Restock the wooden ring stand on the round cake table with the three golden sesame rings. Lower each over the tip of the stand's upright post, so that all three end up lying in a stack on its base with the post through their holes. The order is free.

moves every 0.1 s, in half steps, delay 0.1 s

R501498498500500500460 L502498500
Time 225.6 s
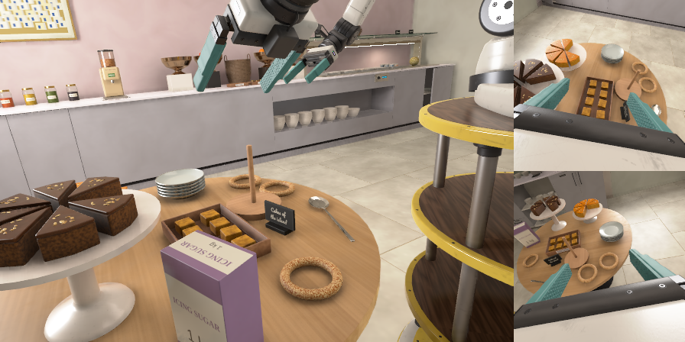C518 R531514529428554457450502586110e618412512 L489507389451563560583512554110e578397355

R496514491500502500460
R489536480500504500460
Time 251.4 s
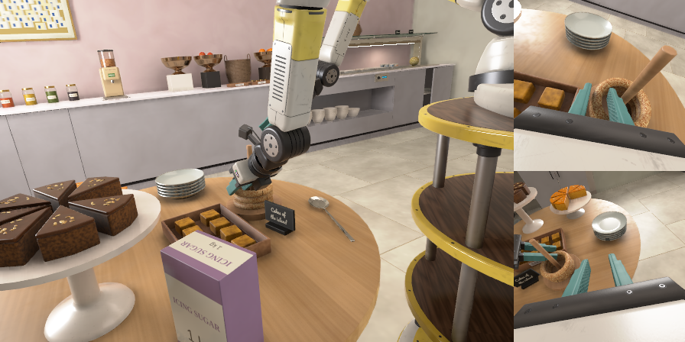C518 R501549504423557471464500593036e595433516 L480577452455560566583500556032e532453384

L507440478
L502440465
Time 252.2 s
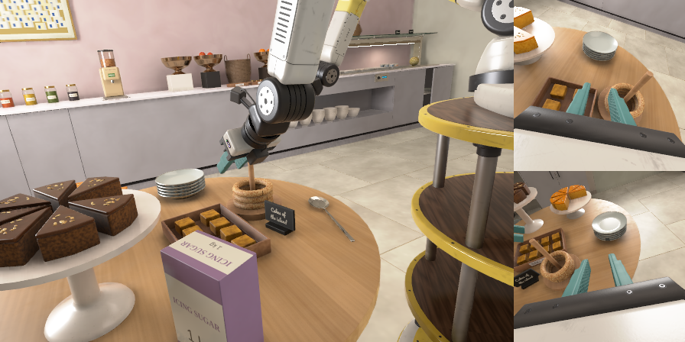C518 R501549504423557471464500593036e595433516 L478554431455560566582500557036e540433365

L496460439
L498470455
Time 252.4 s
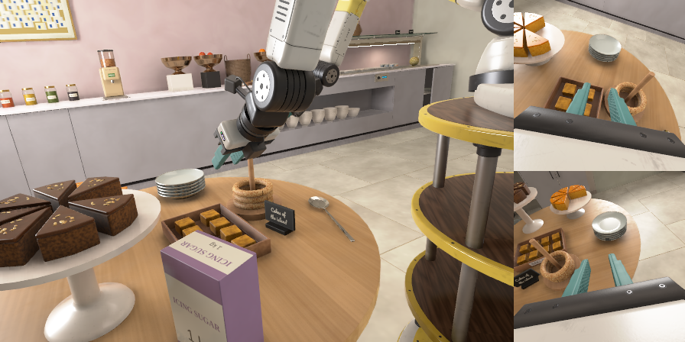C518 R501549504423557471464500593036e595433516 L477548422455560566582500557036e544428359

L498484476
hold
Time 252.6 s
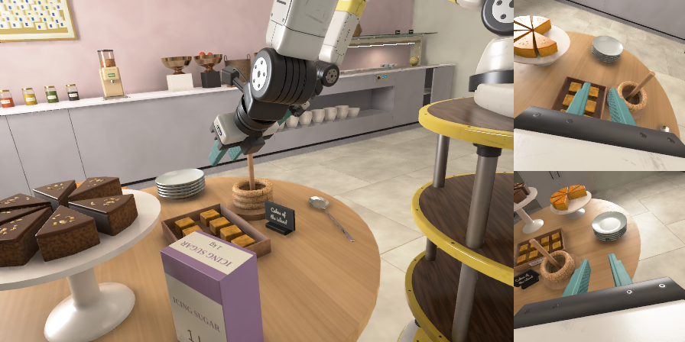C518 R501549504423557471464500593036e595433516 L477545417455560566583500556036e546426355

hold
hold
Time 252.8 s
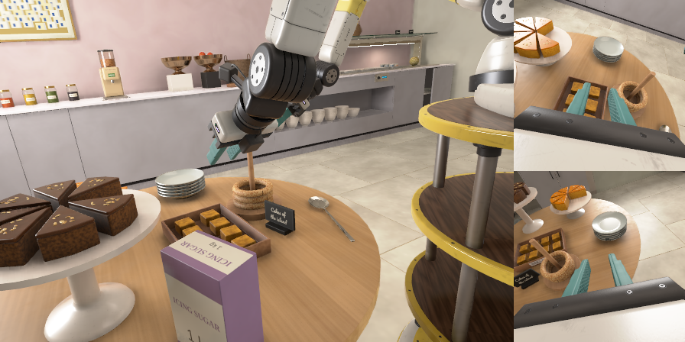C518 R501549504423557471464500593036e595433516 L477544416455560566583500556036e546426355

hold
hold
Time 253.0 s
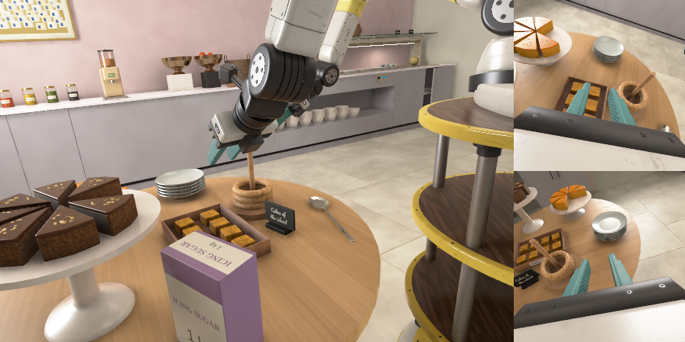C518 R501549504423557471464500593036e595433516 L477544416455560566583500556036e546426355

L502498500
hold
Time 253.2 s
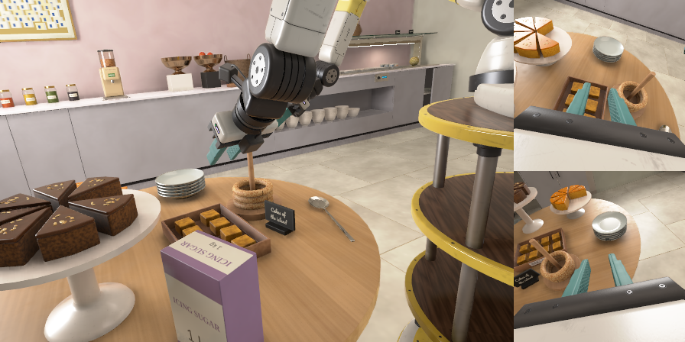C518 R501549504423557471464500593036e595433516 L477544416455560566583500556036e546426355

hold
hold
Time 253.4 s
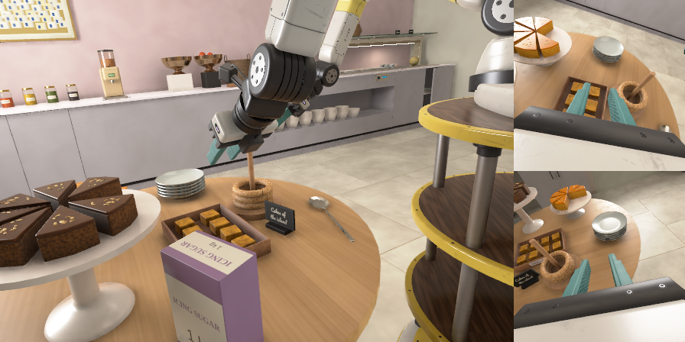C518 R501549504423557471464500593036e595433516 L477544416455560566583500556036e546426355

done
